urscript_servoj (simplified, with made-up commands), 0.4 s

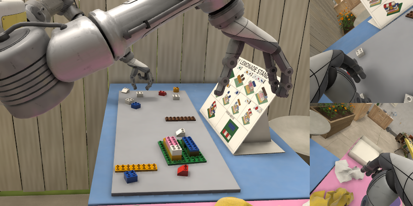R joints 62 73 -31 82 -107 81 -161, 689 -398 352, 0 0 -100, 100 0 0, 104, tips 9 -10 133, 25 112 135, 7 113 135, -11 113 131. L joints 39 101 -81 117 27 -23 79, 516 527 73, 0 -1 -100, -100 -5 0, 42, tips 14 -22 134, 25 -79 135, 7 -80 135, -11 -43 71. Torso joints 695. Base. Camera 447 -998 538, 8 94 -34, 100 -8 2
right: servoj([1.0882, 1.2702, -0.5427, 1.4300, -1.8658, 1.4194, -2.8135])
right: rq_move(0)
right: set_thumb([0.009, -0.010, 0.133])
right: set_index([0.025, 0.112, 0.135])
right: set_middle([0.007, 0.113, 0.135])
right: set_ring([-0.011, 0.113, 0.131])
left: servoj([0.6871, 1.7681, -1.4122, 2.0481, 0.4681, -0.4060, 1.3845])
left: rq_move(152)
left: set_thumb([0.014, -0.022, 0.134])
left: set_index([0.025, -0.079, 0.135])
left: set_middle([0.007, -0.080, 0.135])
left: set_ring([-0.011, -0.043, 0.071])
set_torso([0.695])
set_base([0.000, 0.000, 0.0000])

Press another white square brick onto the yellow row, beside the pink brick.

left: servoj([0.6409, 1.7772, -1.4144, 1.9544, 0.4583, -0.3001, 1.3646])
left: rq_move(151)
left: set_thumb([0.014, -0.021, 0.134])
left: set_ring([-0.011, -0.044, 0.071])
set_base([0.000, 0.000, 0.0002])
